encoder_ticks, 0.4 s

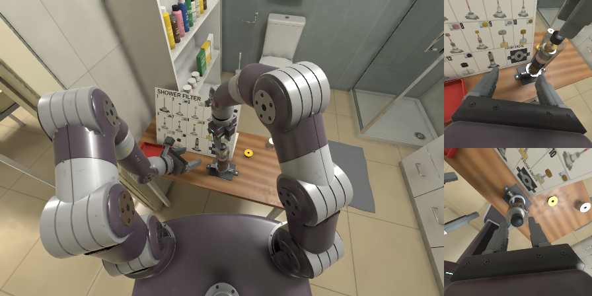R joints -27 28 6 100 -1 47 163, 429 -3 245, 0 -1 -100, 70 -72 1, 44. L joints 15 7 49 124 124 52 0, 394 128 186, 60 -51 -61, -65 -76 0, 78. Torso joints 732. Base. Head 0 56. Camera 13 1 816, 56 0 -83, 0 -100 0
1741,2363,2114,3181,2042,2582,3905,44,2219,2124,2605,3457,3460,2639,2050,78,732,0,0,2048,2047,2685

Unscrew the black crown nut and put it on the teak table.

1739,2361,2123,3194,2042,2562,3908,44,2219,2124,2605,3457,3460,2639,2050,78,732,0,0,2048,2048,2684
